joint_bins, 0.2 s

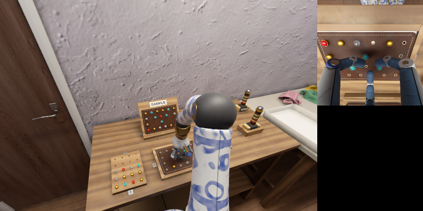R joints 26 27 8 113 -6 40 -73, 454 -141 53, -1 0 -100, 52 86 -1, 25, tips 0 -20 133, 18 10 133, -18 11 133. Torso joints 537. Base. Camera 24 123 729, 78 -26 -57, -32 -95 0

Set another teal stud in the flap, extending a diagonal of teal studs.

110 125 130 133 127 126 149 45 128 128 128 128 128 128 128 128 128 128 128 128 128
